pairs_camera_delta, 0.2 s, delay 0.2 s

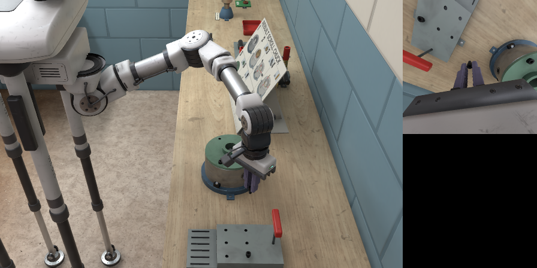R 136 140 1138, 1 78 63, -70 -45 56, 12. Base. Camera 957, 0 -78 -63

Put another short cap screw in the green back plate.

position x=+14 y=-92 z=+79 rotation rx=-0.1 ry=-33.7 rz=-26.7 grip=-12
